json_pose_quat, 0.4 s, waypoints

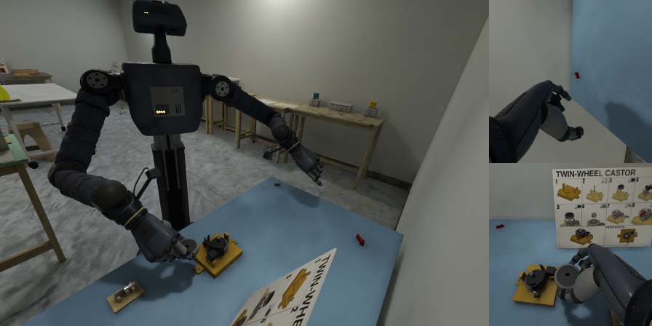R 622 -51 102, -12 58 -80, 98 21 0, 36, tips 15 11 125, 15 78 125, 6 45 62, -10 43 56, -22 41 51. L 493 474 131, 11 64 -76, -98 17 0, 41, tips 15 -8 124, 15 -85 125, 7 -44 74, -10 -40 66, -21 -39 60. Base. Camera 1045 -106 549, -81 40 -44, 42 91 5
{"right": {"position": [0.622, -0.051, 0.102], "rotation": [0.244, -0.597, -0.738, -0.199], "gripper": 0.036, "thumb": [0.015, 0.011, 0.125], "index": [0.015, 0.078, 0.125], "middle": [0.006, 0.045, 0.062], "ring": [-0.010, 0.043, 0.056], "little": [-0.022, 0.041, 0.051]}, "left": {"position": [0.493, 0.474, 0.131], "rotation": [0.263, -0.604, 0.720, 0.221], "gripper": 0.041, "thumb": [0.015, -0.008, 0.124], "index": [0.015, -0.085, 0.125], "middle": [0.007, -0.044, 0.074], "ring": [-0.010, -0.040, 0.066], "little": [-0.021, -0.039, 0.060]}, "base": [0.000, 0.000, 0.000]}

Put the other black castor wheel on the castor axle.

{"right": {"position": [0.596, 0.032, 0.107], "rotation": [0.262, -0.520, -0.795, -0.173], "gripper": 0.021, "thumb": [0.016, 0.030, 0.122], "index": [0.017, 0.060, 0.122], "middle": [0.006, 0.045, 0.063], "little": [-0.021, 0.041, 0.051]}, "left": {"index": [0.015, -0.086, 0.125], "ring": [-0.010, -0.040, 0.065], "little": [-0.021, -0.039, 0.059]}}
